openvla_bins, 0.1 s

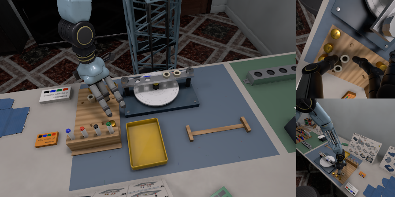R -194 -20 786, 8 66 75, 62 56 -56, 41, tips 0 -33 175, 30 124 157, 0 31 178, -30 125 157. Base. Camera 620, -6 -64 -77

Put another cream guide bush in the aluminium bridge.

128 128 128 128 128 128 69 128 128 128 128 128 128 128 128 128 128 128 128 128 128 128
